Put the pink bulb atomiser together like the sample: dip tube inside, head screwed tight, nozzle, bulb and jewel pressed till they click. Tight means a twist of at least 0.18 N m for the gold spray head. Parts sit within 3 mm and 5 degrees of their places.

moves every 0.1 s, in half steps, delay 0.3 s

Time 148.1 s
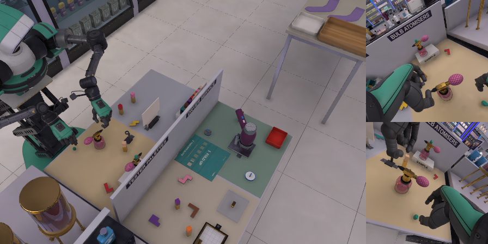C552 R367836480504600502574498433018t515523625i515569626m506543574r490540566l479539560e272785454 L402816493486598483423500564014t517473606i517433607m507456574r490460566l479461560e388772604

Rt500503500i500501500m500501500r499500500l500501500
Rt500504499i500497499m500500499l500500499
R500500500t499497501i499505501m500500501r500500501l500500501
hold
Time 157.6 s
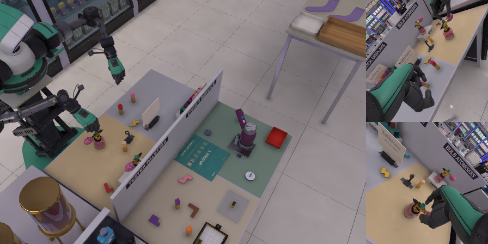C552 R393815490500600500592500460017t516524624i515569626m506544574r490540566l478539559e293778463 L411818573500600500454500589014t517473606i517433607m507456574r490460566l479461560e368780673

R500514500
R498520500
R498524500
R500528500
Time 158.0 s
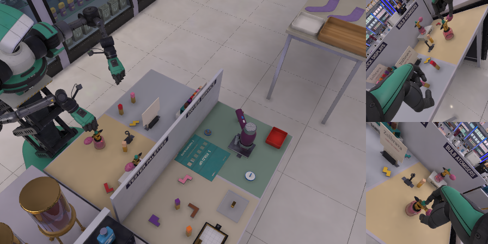C552 R392816490501600500592499460017t516524624i515569625m506544574r490540566l478539559e292778462 L411818574500600500454500589014t517473606i517433607m507456574r490460566l479461560e368780673

R500530498
R498532498i499502501
R498534500i499503501
R498534500
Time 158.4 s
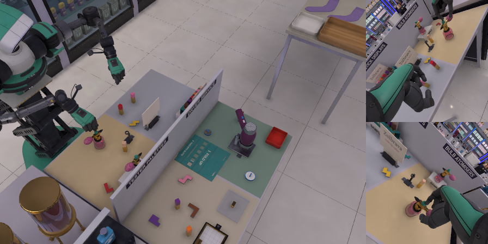C552 R392816490503600499592497460016t516524624i515567625m506544574r490540566l478539559e292779462 L411818574500600500454500589014t517473606i517433607m507456574r490460566l479461560e367780673

Ri500504502
Ri500504502
hold
Ri500505502
hold
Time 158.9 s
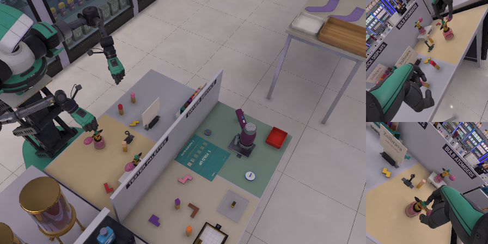C552 R392816490504600499592496460016t516524624i515567625m506544574r490540566l478539559e292779462 L411818574501600500454500589014t517473606i517433607m507456574r490460566l479461560e368780673

R498536496
R500538494i499505502
R500540494i499506502
R500542494
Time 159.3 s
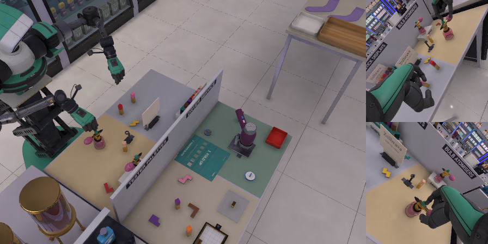C552 R392816490504600499592496460017t516524624i515568625m506544574r490540566l478539559e292779462 L411818574501600500454500589014t517473606i517433607m507456574r490460566l479461560e368780673

Ri499507501
Ri499508501
Ri499509501
R498542496
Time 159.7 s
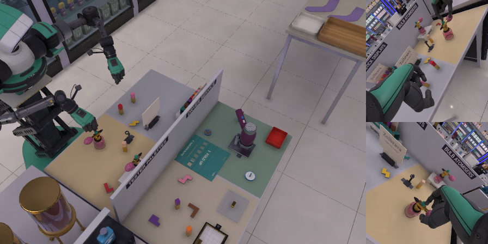C552 R393817490504600499592496460016t516524624i515567625m506544574r490540566l478539559e292779462 L410818574501600500454500589014t517473606i517433607m507456574r490460566l479461560e367780673

R498538496t499497500i499512502
R500520496501500510500t500492500i500520501
R502498498t500490500i500523501e508486505
R504472498t500493500i500523500
R500450504i500514499
R479432519i500495500
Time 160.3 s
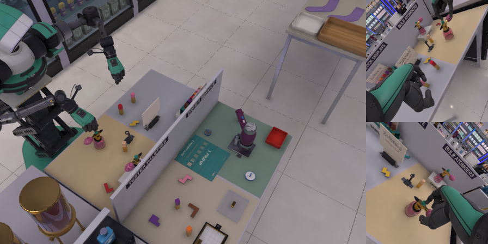C552 R393815490501600499592499460034t515516625i515586626m506544574r490540566l478539559e292778462 L411819573500600500454500589014t517473606i517433607m507456574r490460566l479461560e368780673

R458432531i500489500
R458444531i500488500
R468464524
R483482513
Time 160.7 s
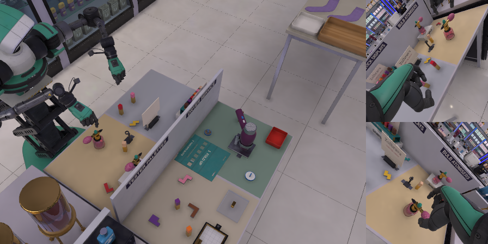C552 R387802494500600499592499460034t515514624i515583625m506544574r490540566l478539559e292773462 L411818574500600500454500589014t517473606i517433607m507456574r490460566l479461560e368780673

hold
hold
hold
hold
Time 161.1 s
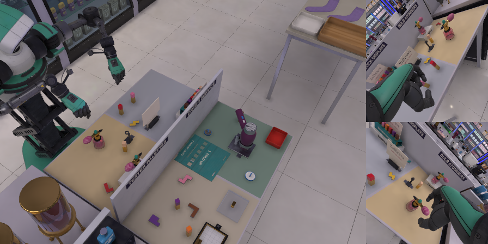C552 R384798497500600500592500460032t515514625i515579625m506544574r490540566l478539559e290771462 L411818573500600500454500589014t517473606i517433607m507456574r490460566l479461560e368780673

hold
hold
hold
hold
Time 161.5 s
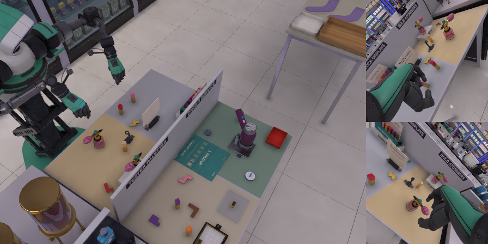C552 R384798497500600500592500460032t515514625i515579625m506544574r490540566l478539559e290771462 L411818573500600500454500589014t517473606i517433607m507456574r490460566l479461560e368780673

hold
hold
hold
hold
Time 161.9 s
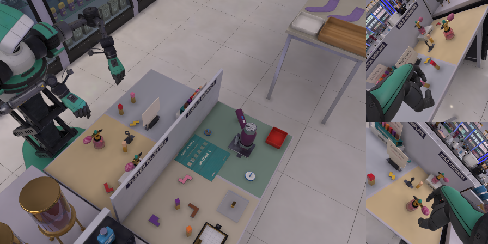C552 R384798497500600500592500460032t515514625i515579625m506544574r490540566l478539559e290771462 L411818573500600500454500589014t517473606i517433607m507456574r490460566l479461560e368780673

done
